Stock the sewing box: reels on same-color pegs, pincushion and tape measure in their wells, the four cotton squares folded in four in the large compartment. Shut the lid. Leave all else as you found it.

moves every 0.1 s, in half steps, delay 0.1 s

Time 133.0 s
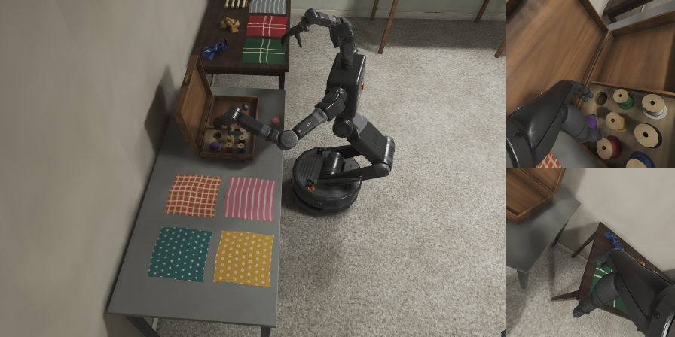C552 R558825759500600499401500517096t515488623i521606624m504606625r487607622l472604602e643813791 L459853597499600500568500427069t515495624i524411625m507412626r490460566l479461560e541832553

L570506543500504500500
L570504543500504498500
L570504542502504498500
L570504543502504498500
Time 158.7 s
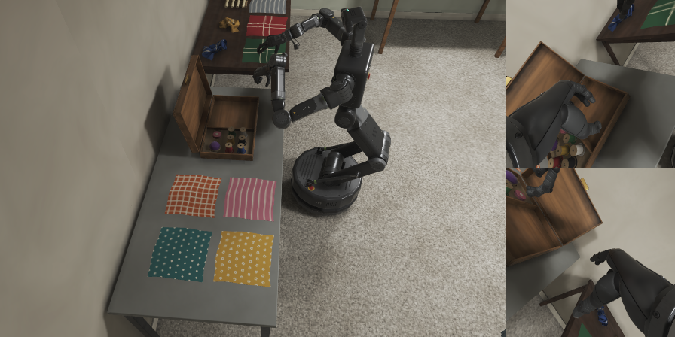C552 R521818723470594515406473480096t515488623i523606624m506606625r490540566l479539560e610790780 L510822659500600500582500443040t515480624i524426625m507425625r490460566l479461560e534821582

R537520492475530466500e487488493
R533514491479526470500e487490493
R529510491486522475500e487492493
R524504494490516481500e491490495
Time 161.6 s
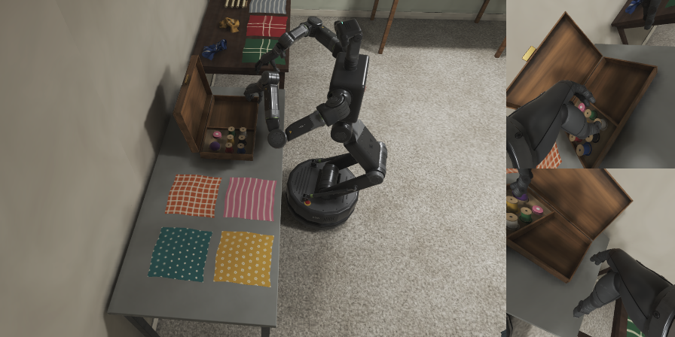C552 R513822678500600500400500502096t515488623i523606624m506606625r490540566l479539560e582787738 L495822615500600500586500449040t515480624i524426625m507425625r490460566l479461560e524820536

B503567517
B502568518
B503570518
B503571518
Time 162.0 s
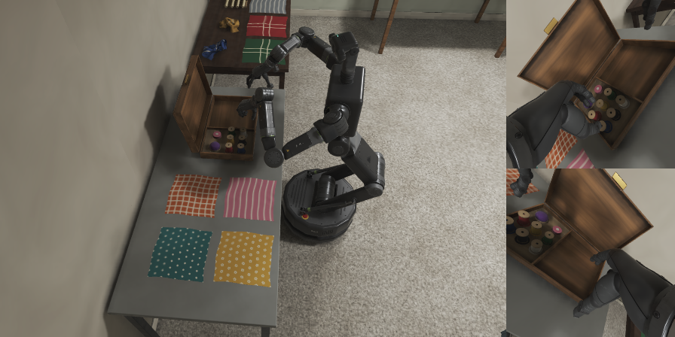C552 R502822646500600500400500496096t515488623i523606624m506606625r490540566l479539560e567787708 L487822582500600500588500453040t515480624i524426625m507425625r490460566l479461560e520820504

B503570517
B503570518
B503569517
B503568517
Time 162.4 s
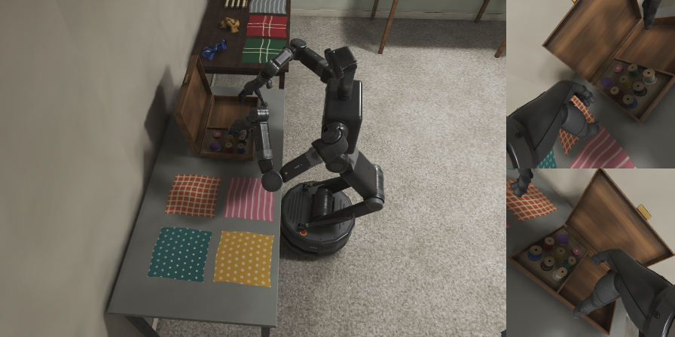C552 R490822607500600500400500491096t515488623i523606624m506606625r490540566l479539560e554787677 L479822542500600500591500458040t515480624i524426625m507425625r490460566l479461560e517820471

B503565516
B503562516
B503558515
B502554514
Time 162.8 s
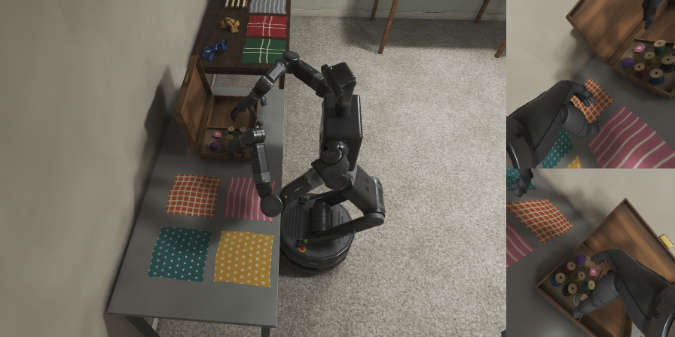C552 R483822579500600500401500487096t515488623i523606624m506606625r490540566l479539560e543787649 L475822514500600500593500462040t515480624i524426625m507425625r490460566l479461560e515820441

B502550513
B502545511
B502539510
B502532508
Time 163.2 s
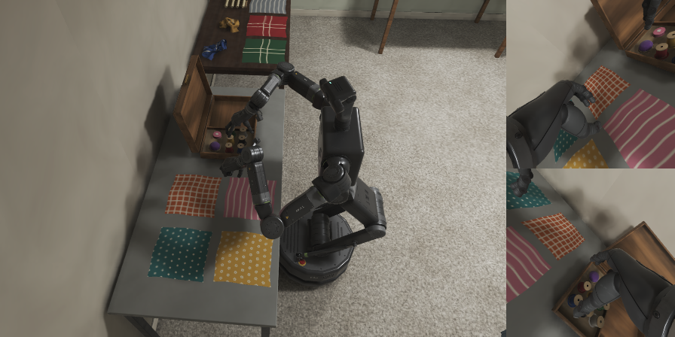C552 R478822554500600500401500483096t515488623i523606624m506606625r490540566l479539560e536787628 L472822489500600501594500465040t515480624i524426625m507425625r490460566l479461560e515820419

B501526507
B501519505
B501513503
B501507501
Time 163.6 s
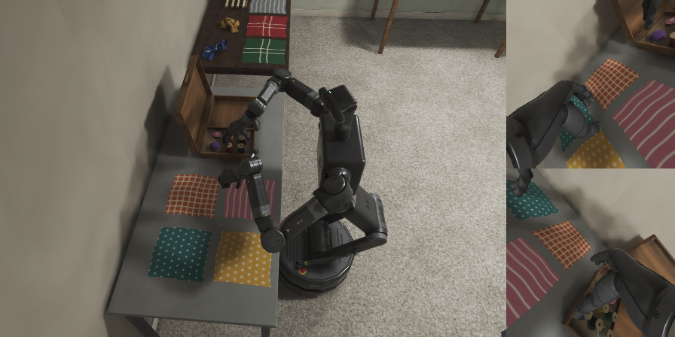C552 R476822542500600500402500481096t515488623i523606624m506606625r490540566l479539560e533787619 L472822477500600500594500467040t515480624i524426625m507425625r490460566l479461560e515820409

hold
hold
hold
hold
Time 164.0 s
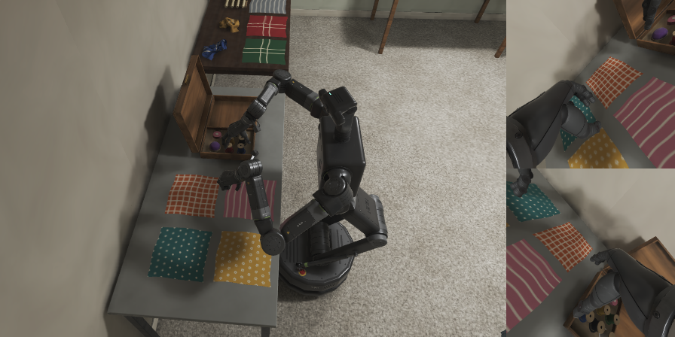C552 R476822542500600500402500481096t515488623i523606624m506606625r490540566l479539560e533787618 L471822477500600500594500467040t515480624i524426625m507425625r490460566l479461560e515820409

R502498498
hold
hold
hold
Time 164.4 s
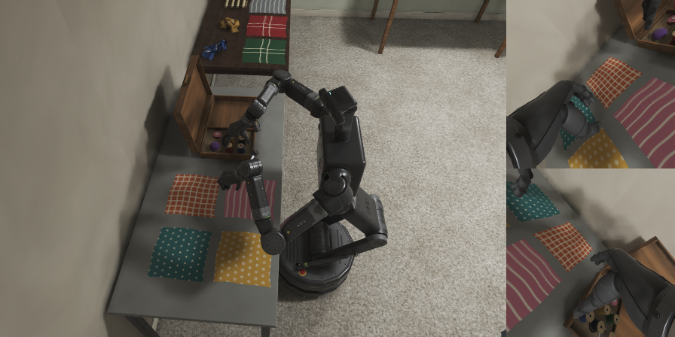C552 R476822542500600500402500481096t515488623i523606624m506606625r490540566l479539560e532787618 L471822476500600500594500467040t515480624i524426625m507425625r490460566l479461560e515820409

R506504497t500501500i500497501m500499500 L504504500
R510512495t500506501i500490501m500493500 L508512501e507496485
R515526491t500512501i500486501m500488500 L514526501e514496475
R519536488t500514501i501488500m500488500 L518536498e520506474
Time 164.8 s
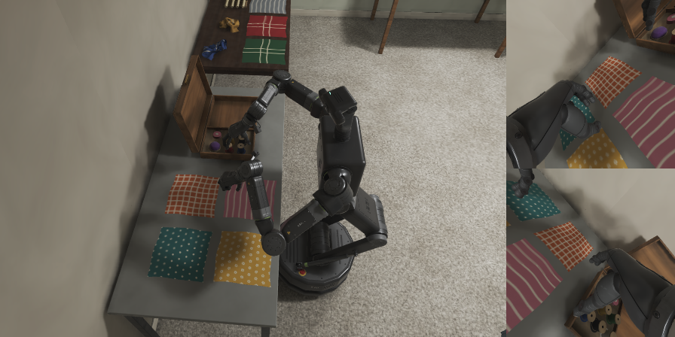C552 R477825541500600500402500481089t515494624i523595626m506599625r490540566l479539560e532788618 L472825477500600500595500467040t515480624i524426625m507425625r490460566l479461560e517820406

R523548486t500511500i501489500m500488500 L524550500e524522480
R527554483t500509500i500489500m500488500 L526556502500500502500
R528558481500500502500t500511500i500489500m500488500 L526558502
R528558481t500513500i500490500m500488500 L526558500
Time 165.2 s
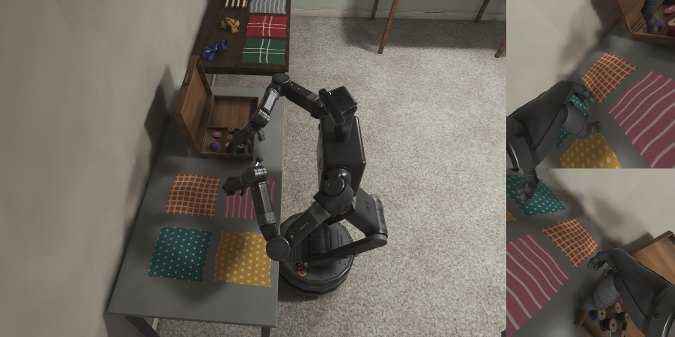C552 R482836537500600500402500481059t515508624i524581626m506584625r490540566l479539560e532794617 L477836477499600500594501467040t515480624i524426625m507425625r490460566l479461560e522825402

R529558483t500511500i500495500m501495500 L526558500
R529558483t500503500i500496500m501495500 L526560502
R529560483t500502500m500497500 L528560501
R528560481498500502500t500502500i500497500l500501499e497532490 L528560501
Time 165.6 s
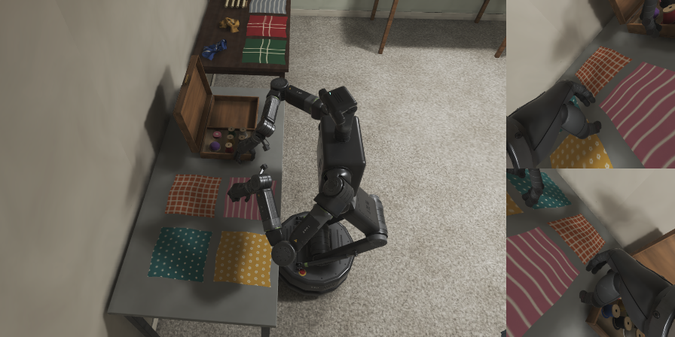C552 R487849534499600500402499481043t515517624i524574626m507576625r490540566l479539560e531801616 L482849477499600500594501467040t515480624i524426625m507425625r490460566l479461560e529831399

R528558481t500509499i499495499m500495499r500500498l500500498 L526560502500500502500e539536492
R529556483t500501500i500499500m500499500r500500499l500500499 L524558500e538536494
R525562486t500499500i500502500r500500501 L522560502
R519562488r500500501l500500501 L518560500
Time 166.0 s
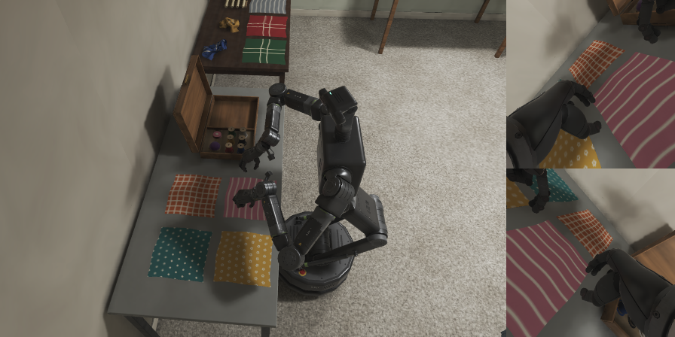C552 R493861530498600500402498481038t515521624i524572625m506574625r490540565l479539559e531808614 L487862477498600500594502467040t515481624i524426625m507425625r490460566l479461560e536838398

R513564493 L512564501
R508564495 L508564499
R504558498e505528493 L504556500
R502548500e504520496 L502546500
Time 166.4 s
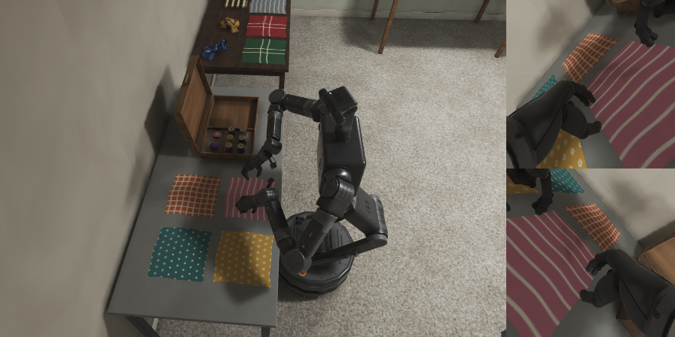C552 R494874529499600500402499481040t515519624i524574625m506574625r490540566l479539560e532816612 L489875477499600500594501467040t515481624i524426625m507425625r490460566l479461560e542842397

R502532500 L502530500
R502520502 L502520502
R500508500
L500502500
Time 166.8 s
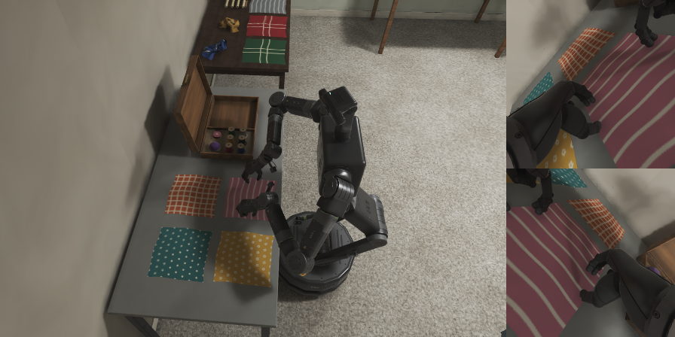C552 R494880529499600500402499481040t515519624i524574625m506574625r490540566l479539560e532818611 L489879477499600500594501467040t515481624i524426625m507425625r490460566l479461560e544844397

R502498500
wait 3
L502498502
hold
hold
L500498502
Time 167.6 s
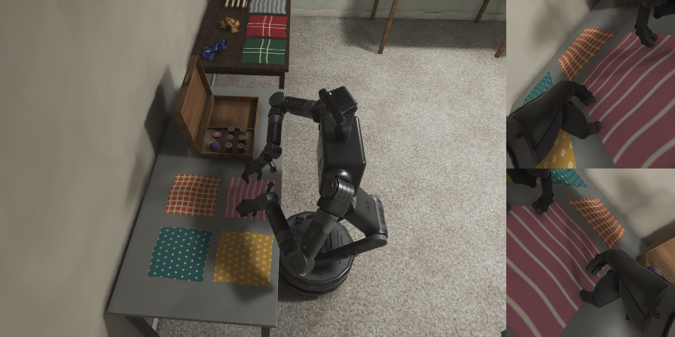C552 R495880529498600500402498481040t515519624i524574625m506574625r490540566l479539560e532818611 L489880477498600500594502467040t515481624i524426625m507425625r490460566l479461560e544844397

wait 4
R500500500 L502500500
R500502500 L502502500
hold
R502502502 L500502500
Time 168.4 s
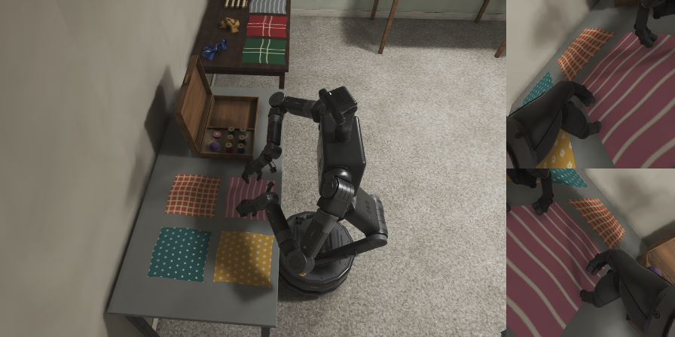C552 R494880529499600500402498481040t515519624i524574625m506574625r490540566l479539560e532819611 L489880477498600500594502467040t515481624i524426625m507425625r490460566l479461560e544844397

R502502502 L500502500
R500502500
R500500500 L502500502
hold
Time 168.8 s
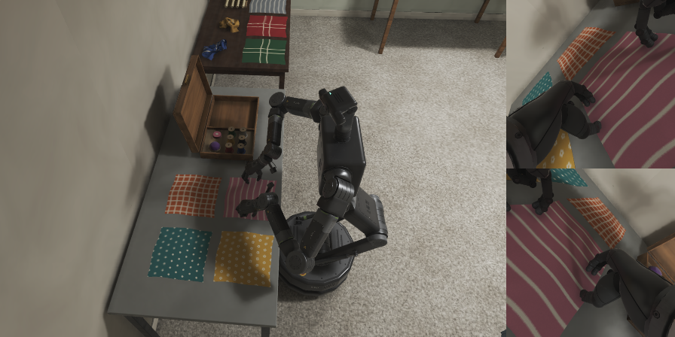C552 R494881529498600500402498481040t515519624i524574625m506574625r490540566l479539560e532819611 L489881477498600500594502467040t515481624i524426625m507425625r490460566l479461560e544844397

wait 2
R502500500 L500498500
L500500500
R500502500 L500502500
R500502500
R502502500 L502502500
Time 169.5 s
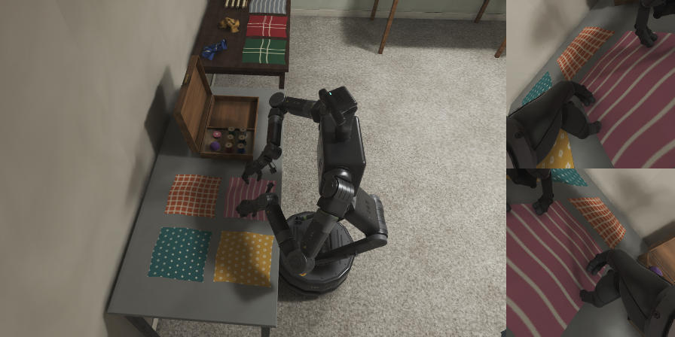C552 R494881529498600500402498481040t515519624i524574625m506574625r490540566l479539560e532819611 L488881477499600500595501467040t515481624i524426625m507425625r490460566l479461560e544844397

R502502500
R502502502 L500502500
R500504502 L500502500
hold
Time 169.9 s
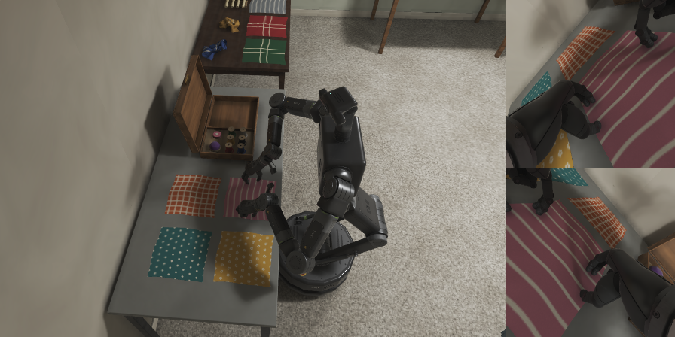C552 R494881529498600499402498481040t515520624i524574625m506574625r490540566l479539560e533820611 L489882477499600500594502467040t515480624i524426625m507425625r490460566l479461560e544844397

hold
R500502500
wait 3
Lt500501501
hold
Rt500499501
hold
hold
R502502502t500506500i500495500m500495500 Lt500494500i500505500m500505500
hold
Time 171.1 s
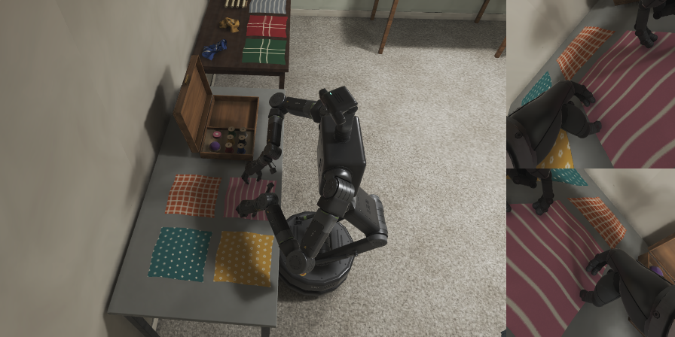C552 R495881529499600500402499481038t515520625i524573625m506573625r490540566l479539560e532819611 L489881477499600500595501467038t515480625i524427625m507426625r490460566l479461560e544844397

Rt500507500i500495500m500495500 Lt500493499i500505500m500505500
Rt500506500i500495500m500495500 L500502500t500493499i500505500m500505500
Rt500506500i500495500m500495500 L500500500i500505500m500505500
R498502500t500507499i500495500m500495500 Lt500496500i500505500m500505500
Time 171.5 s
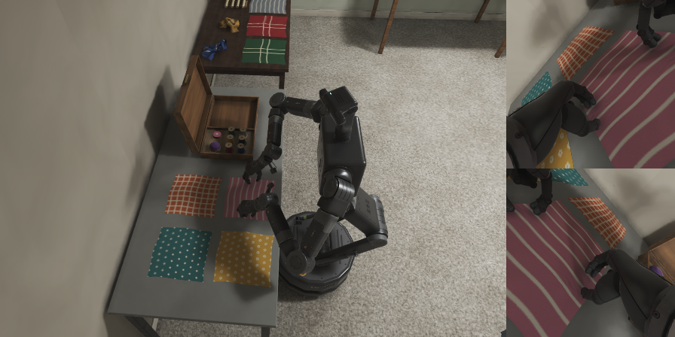C552 R495881529499600500402499481025t515526625i524566625m506566625r490540566l479539560e533819611 L489881477499600500594501467024t515472624i524434625m507434625r490460566l479461560e544844397

Rt500507499i500495500m500495500 Lt500497500i500505500m500505500
Ri500495500m500495500 Lt500496500i500505500m500505500
R500500502t500504500i500495500m500495500 Lt500496500i500505500m500505500
Rt500504500i500494500m500495500 Lt500496500i500505500m500505500
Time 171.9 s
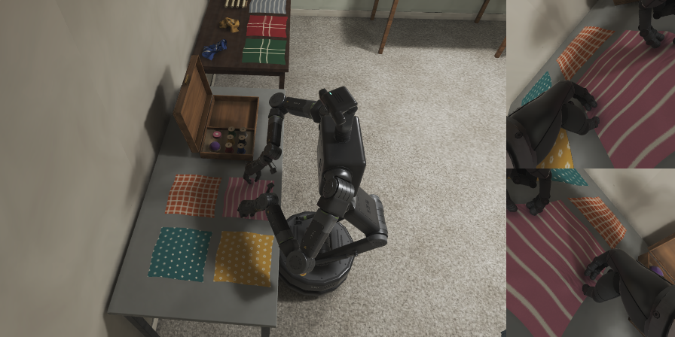C552 R494881529499600500402499481014t515532624i524561626m506561625r490540566l479539560e532820611 L489881477499600500594501467015t515469624i524439625m507439625r490460566l479461560e544844397

Rt500504500i500494500m500495500 Lt500496500i500505500m500505500
R500502500t500505500i500494500m500495500 Lt500496500i500505500m500505500
Rt500505500i500494500m500495500 Lt500495500i500506500m500505500
Rt500505500i500494499m500495500 Lt500495500i500506500m500505500
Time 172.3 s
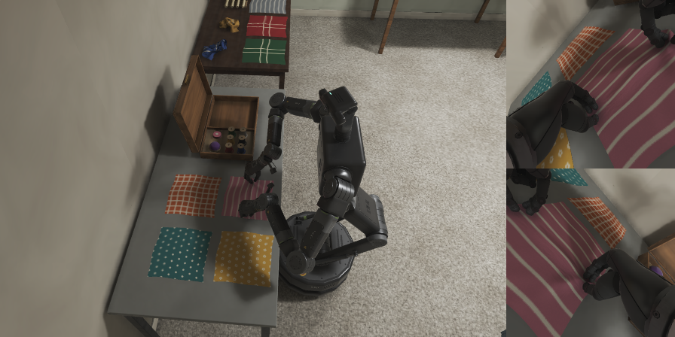C552 R494881529498600500402498481003t515536625i524554626m506555626r490540566l479539560e532820611 L489881477499600500594502467004t515465624i524445626m507445625r490460566l479461560e544844397

Rt500506500i500494499m500494500 L500502500t500495500i500506499m500505500
Rt500504499m500494499 Lt500495500i499505499m500506500
Rt501510497i498494498m500495497 Lt500494500
R502502500t502522492i496489496m499490494r500500498l501501498 Lt500493499
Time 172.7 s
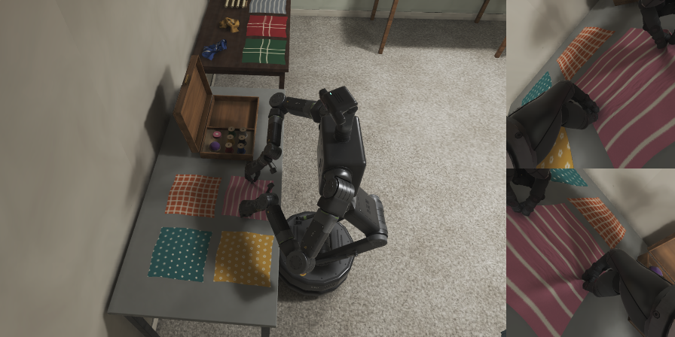C552 R494881529498600500402498481000t515536626i525550626m507551627r490540566l479539560e532819611 L489881477498600500594502467000t515461625i524451625m507451626r490460566l479461560e544844397

Rt503532487i495486494m498486492r500500497 L500502500t500492499
Rt504534485i495485493m498484491r500500497l501500497 Lt501491497i499503499m499504498
Rr500500497l500500497 L500502500t502481492i497508497m498509495r500500497l500500498
R500502502r500500497 Lt504471486i496513494m498514492l501500497
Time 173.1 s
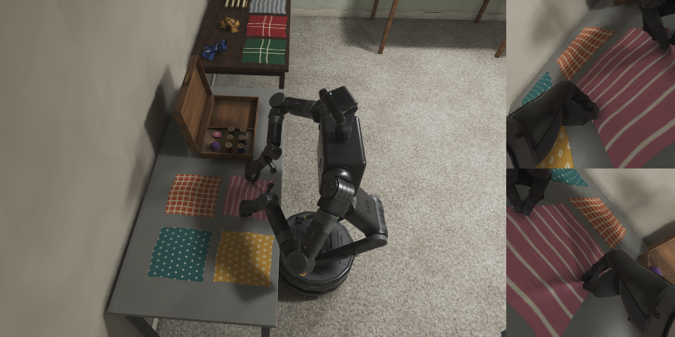C552 R494881529498600499402498481000t513536626i523547625m506552626r490540563l479539557e532820611 L489881477498600500594502467000t515459626i524452625m506452626r490460566l479461560e544844397

Ri497487494r500500497l500500498 Lt504470485i495514493m499514491r500500497
Rm500484491r500500497l501501498 Li497515493r500500497l501499497
Ri497487494l501501498 Lt504472486r500500497
Rr500501497l500501498 Lr500500497l500500498
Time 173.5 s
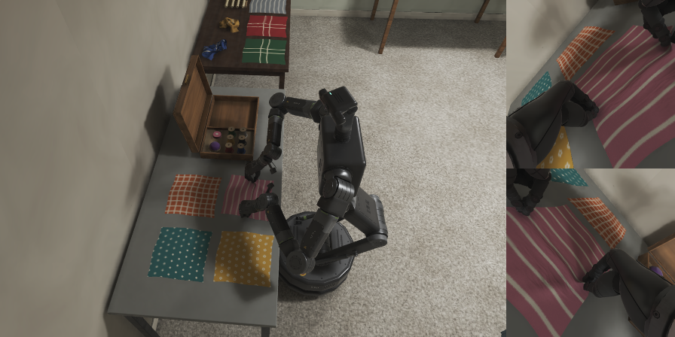C552 R494881529498600500402498481000t513536626i523547624m506552626r490540560l479540554e532820611 L489882477499600500595501467000t515455624i525452625m505455625r490460562l479460556e544845397

Rl500500498 L500500502i494513494r500500497l500500498
Rt506535484l500501498 Ll500500498
Rr500501499 L500502500r500499497l500499498
R502504502i494488494l500501499 Li495515493l500499498
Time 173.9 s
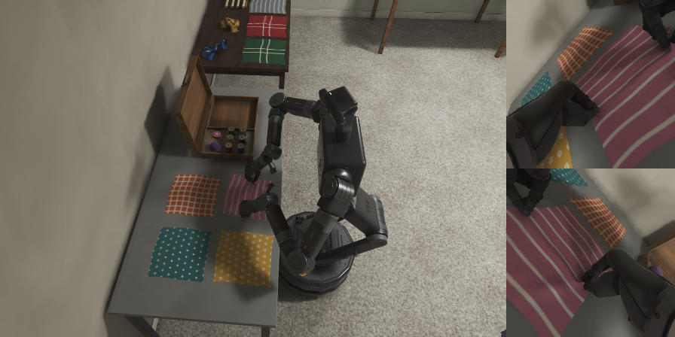C552 R494881529498600500402498481000t513537626i525546624m507552626r490541557l479541552e532820611 L489882477498600500594502467000t515454623i523451625m505456624r490460559l479460553e544845397

Rr499501499
Rt506534485r499501499 Li495515493r499499499l500499499
R500502500r499502499 Li494512494
Lt503476488i494512494r499498499
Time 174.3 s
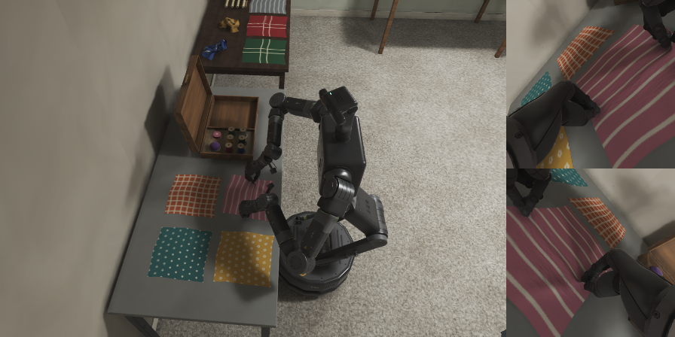C552 R494881529498600500402498481000t512537625i525546624m507552626r490542556l478542551e533820611 L489882477498600501594502467000t515453623i523452625m505456624r490459556l478459551e544845397

Rr500501500 Li496515493
R500502502 L500502498
Ri496493497
hold
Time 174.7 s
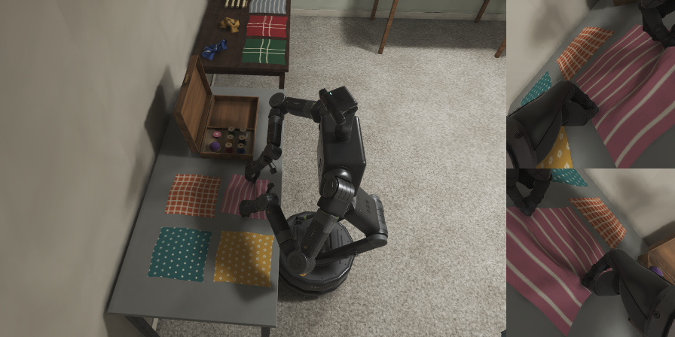C552 R494881529498600499402498481000t513543624i523541622m507552626r490543556l478542551e532820611 L489882477498600501594502467000t515452623i523450626m505456624r490457556l478458551e544845397

hold
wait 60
R500498502 L500498500
R500494502 L500496500
R500490502 L500490500
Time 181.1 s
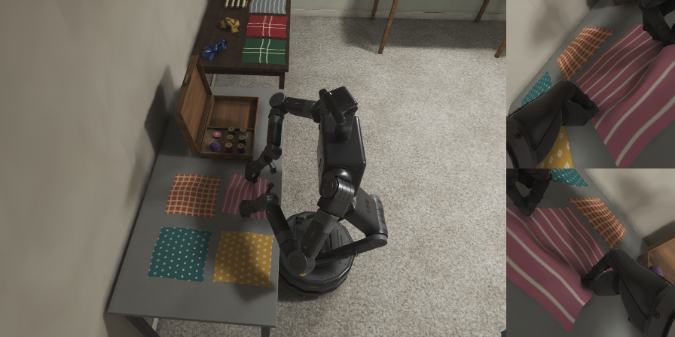C552 R494881529499600500402499481000t513543624i523541622m507552626r490543556l478542551e532819611 L489881477499600500594501467000t515452623i523450626m505456624r490457556l478458551e544845397

R500486502 L500484500
R502486500 L502484500
R502488500 L502490500
hold
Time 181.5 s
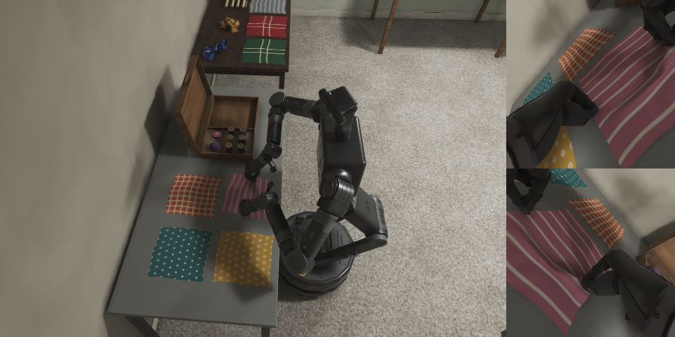C552 R495879529498600500402498481000t513543624i523541622m507552626r490543556l478542551e532819612 L489879477498600500595502467000t515452623i523450626m505456624r490457556l478458551e544844397

Lt500503500i501501499m501495501r500501503l501501502
Lt499504501i502500500m500494502r500502505l501502504
Lt499505500i501500500r500502506l501502505
Lt499502499
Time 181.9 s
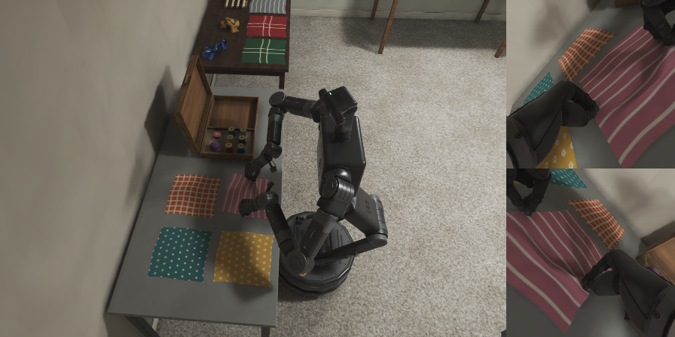C552 R494879529499600500402498481000t513543624i523541622m507552626r490543556l478542551e532818612 L489879477498600500594502467000t516453623i525448626m505453624r490459561l479460555e544844397

Lr500500502
Lt499503500i500499500m500496501
L500498502t499513502i502491501m499486503r500500502l500500501
R500496500 L498498504t499524502i501481501m500476503l500500502
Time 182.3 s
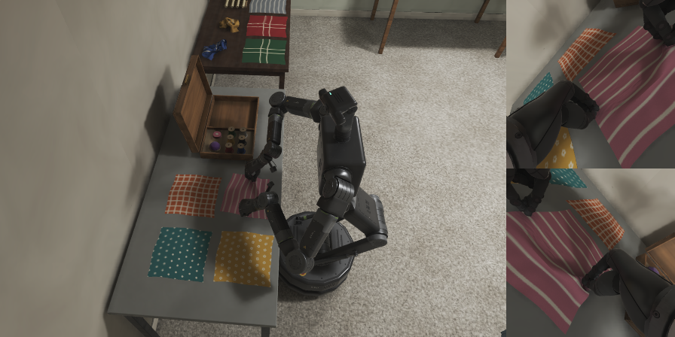C552 R494879529499600500402498481000t513543624i523541622m507552626r490543556l478542551e532818612 L488879477498600500594502467000t516456622i525446626m505449625r490459563l479461557e544844397

L496496504t499526501i502479500m500475501r500500502
R500494500 L495496507500500498500i499485499r500500502l500500502
R502494500 L493496507t500508500i498493499
R502492500 L491496509m501499500
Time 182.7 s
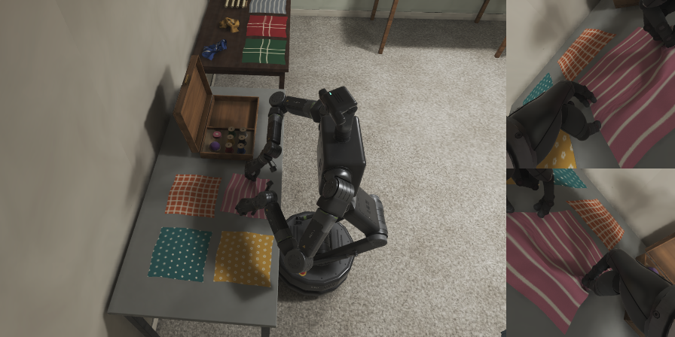C552 R494878529499600500402498481000t513543624i523541622m507552626r490543556l478542551e532818612 L487879478499600500595501467042t515482623i525425626m505425626r490459565l478461559e542844399

L491496509500500498500t500500501
R500494500 L493496509
R500492500 L493496509500500498500i500501499
R500492500 L493496507t500499500i499501499m501501499
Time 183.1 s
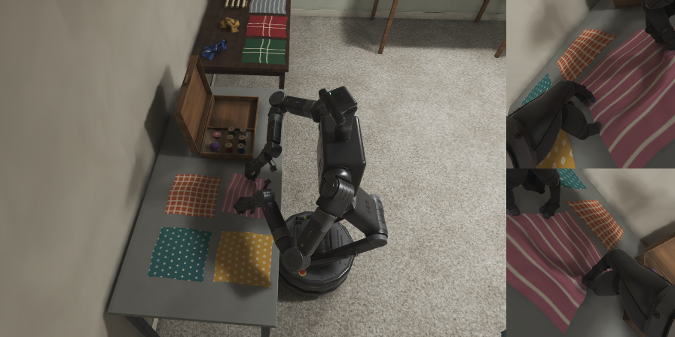C552 R494877529499600500402498481000t513543624i523541622m507552626r490543556l478542551e532818612 L485878480501600500594499467042t515482624i524425626m506425626r490459566l478461559e540845401

R502492502 L493496507498500498500
R502494502 L493496509
R502494500 L493496509500500498500
L494498505
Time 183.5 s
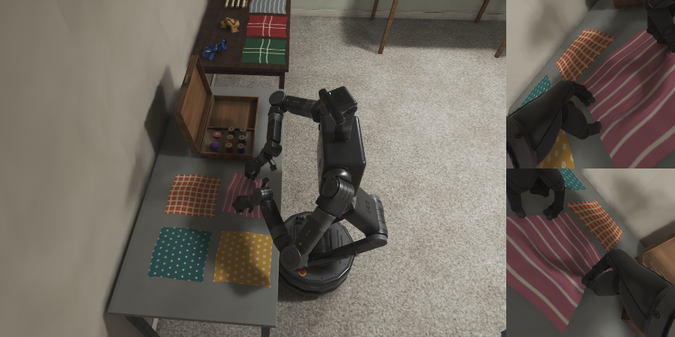C552 R494876529498600500402498481000t513543624i523541622m507552626r490543556l478542551e532817612 L484878482502600499594498467040t515481624i523426625m507426625r490459566l478461559e538845403

R502496500 L496496502
hold
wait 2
Rt505524488i497496498m498486492
Rt504507496i500508502m500499497r500499504l501499503
